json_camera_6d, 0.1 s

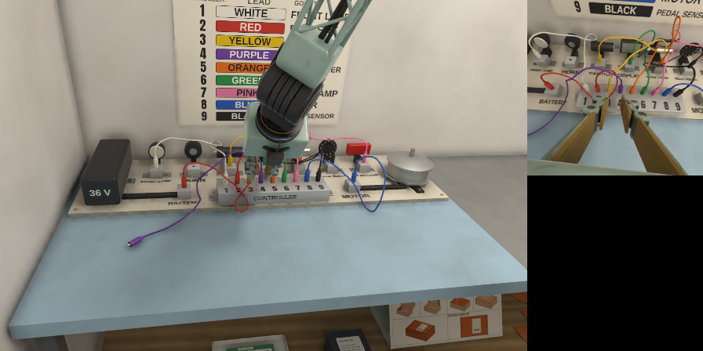R -8 -10 939, -15 38 91, 99 5 15, 27. Base. Camera 1414, 6 -87 -49
{"arm": {"position": [-0.008, -0.010, 0.939], "rotation": [-0.015, -0.922, 0.387, 0.988, 0.045, 0.145], "gripper": 0.027}, "base": [0.000, 0.000, 0.000]}

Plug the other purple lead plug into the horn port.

{"arm": {"position": [-0.027, -0.010, 0.922], "rotation": [0.031, -0.864, 0.503, 0.987, 0.105, 0.119], "gripper": 0.027}, "base": [0.000, 0.000, 0.000]}
